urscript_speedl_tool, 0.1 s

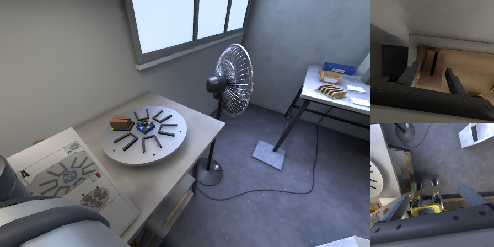R 289 64 141, 0 100 0, 88 0 -47, 110. L -781 423 98, -19 96 20, 70 -1 72, 63. Base. Head 28 41. Camera 1350, 0 65 76, 100 0 0

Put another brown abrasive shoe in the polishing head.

speedl(in_tool([0.000, 0.000, 0.000, 0.00, 0.00, 0.00]), a=5) # right
rq_move(0) # right
speedl(in_tool([-0.002, -0.007, 0.009, 0.10, 0.01, 0.02]), a=5) # left
rq_move(201) # left
set_base([0.000, 0.000, 0.00])
set_head([0.00, 0.00])
